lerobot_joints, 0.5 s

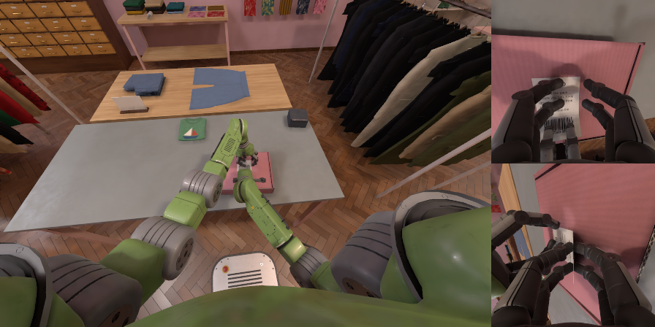R joints -31 -25 38 86 131 73 21, 527 -55 90, 72 -6 -69, -69 6 -72, 0, tips 19 -5 146, 18 6 146, -18 6 146, -18 -5 146. L joints -24 36 25 27 158 102 -103, 595 -84 84, -2 -19 -98, -8 -98 19, 30, tips 18 23 147, 18 -23 147, -18 -22 146, -18 23 146. Torso joints 776. Base. Camera 104 -9 810, 55 -7 -83, -12 -99 0
{"right_j1.pos": -30.7, "right_j2.pos": -25.1, "right_j3.pos": 38.2, "right_j4.pos": 85.8, "right_j5.pos": 131.4, "right_j6.pos": 72.8, "right_j7.pos": 20.5, "right_grip.pos": 0, "right_thumb_x.pos": 18.5, "right_thumb_y.pos": -5.0, "right_thumb_z.pos": 146.2, "right_index_x.pos": 18.4, "right_index_y.pos": 5.9, "right_index_z.pos": 145.5, "right_middle_x.pos": -18.4, "right_middle_y.pos": 5.8, "right_middle_z.pos": 145.5, "right_ring_x.pos": -18.4, "right_ring_y.pos": -5.4, "right_ring_z.pos": 145.7, "left_j1.pos": -24.4, "left_j2.pos": 36.3, "left_j3.pos": 24.8, "left_j4.pos": 27.3, "left_j5.pos": 158.4, "left_j6.pos": 102.3, "left_j7.pos": -102.9, "left_grip.pos": 23, "left_thumb_x.pos": 18.4, "left_thumb_y.pos": 23.0, "left_thumb_z.pos": 146.8, "left_index_x.pos": 18.4, "left_index_y.pos": -22.6, "left_index_z.pos": 146.7, "left_middle_x.pos": -18.4, "left_middle_y.pos": -21.5, "left_middle_z.pos": 146.0, "left_ring_x.pos": -18.4, "left_ring_y.pos": 22.7, "left_ring_z.pos": 146.4, "t1.pos": 775.6, "forward.pos": 0.0, "left.pos": 0.0, "turn_left.pos": 0.0}

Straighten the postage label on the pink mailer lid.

{"right_j1.pos": -30.8, "right_j2.pos": -25.2, "right_j3.pos": 38.5, "right_j4.pos": 86.0, "right_j5.pos": 131.3, "right_j6.pos": 73.3, "right_j7.pos": 20.2, "right_grip.pos": 0, "right_thumb_x.pos": 18.5, "right_thumb_y.pos": -6.1, "right_thumb_z.pos": 146.2, "right_index_x.pos": 18.4, "right_index_y.pos": 6.9, "right_index_z.pos": 145.5, "right_middle_x.pos": -18.4, "right_middle_y.pos": 6.9, "right_middle_z.pos": 145.6, "right_ring_x.pos": -18.4, "right_ring_y.pos": -6.4, "right_ring_z.pos": 145.7, "left_j1.pos": -24.4, "left_j2.pos": 36.2, "left_j3.pos": 24.6, "left_j4.pos": 27.4, "left_j5.pos": 158.6, "left_j6.pos": 102.0, "left_j7.pos": -102.8, "left_grip.pos": 24, "left_thumb_x.pos": 18.4, "left_thumb_y.pos": 23.1, "left_thumb_z.pos": 146.8, "left_index_x.pos": 18.4, "left_index_y.pos": -23.1, "left_index_z.pos": 146.9, "left_middle_x.pos": -18.4, "left_middle_y.pos": -24.5, "left_middle_z.pos": 147.0, "left_ring_x.pos": -18.4, "left_ring_y.pos": 23.0, "left_ring_z.pos": 146.9, "t1.pos": 775.4, "forward.pos": 0.0, "left.pos": 0.0, "turn_left.pos": 0.0}
